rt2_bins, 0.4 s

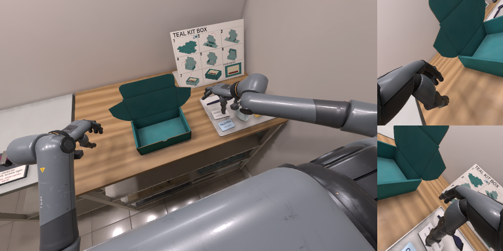R 515 -310 956, 13 7 -99, 90 40 14, 96, tips 17 -11 123, 29 104 124, 6 105 125, -13 40 67. L 523 212 962, 14 -5 -99, -89 43 -15, 40, tips 17 -19 123, 26 -75 125, 6 -75 124, -15 -75 121. Base. Camera 116 -26 1499, 51 -20 -84, -36 -93 0

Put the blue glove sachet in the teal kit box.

0 115 121 127 127 133 112 34 128 129 128 128 125 128 128 125 127 128 128 129 128 128 128 128 128 128 149 128 128 128 128 128 128 128 128 128 128 128 128 128 128 128
